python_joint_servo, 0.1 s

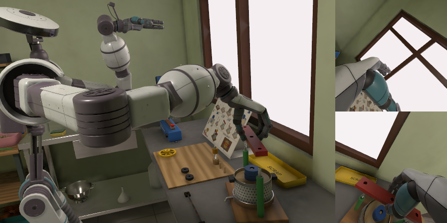R joints 91 74 -81 103 55 -69 61, 702 -512 269, 2 0 -100, 90 -44 2, 32, tips 21 31 153, 34 83 155, 9 83 154. L joints 75 16 -16 134 17 -110 112, 611 94 720, 71 -68 -17, -69 -72 3, 119, tips 21 14 152, 30 -130 154, 6 -130 154. Torso joints 555. Base. Camera 109 -1245 631, 35 90 -26, 92 -38 -11
right.servo_j([1.585, 1.294, -1.415, 1.803, 0.962, -1.210, 1.064])
right.gripper.move(0.032)
right.move_thumb(0.021, 0.031, 0.153)
right.move_index(0.034, 0.083, 0.155)
right.move_middle(0.009, 0.083, 0.154)
left.servo_j([1.303, 0.286, -0.287, 2.339, 0.303, -1.918, 1.948])
left.gripper.move(0.119)
left.move_thumb(0.021, 0.014, 0.152)
left.move_index(0.030, -0.130, 0.154)
left.move_middle(0.006, -0.130, 0.154)
torso.move(0.555)
base.move(0.000, 0.000, 0.000)

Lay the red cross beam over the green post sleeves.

right.servo_j([1.594, 1.296, -1.437, 1.771, 0.978, -1.195, 1.036])
right.gripper.move(0.017)
right.move_thumb(0.024, 0.060, 0.145)
right.move_index(0.032, 0.068, 0.151)
right.move_middle(0.008, 0.070, 0.149)
left.servo_j([1.287, 0.289, -0.286, 2.340, 0.303, -1.912, 1.948])
torso.move(0.557)
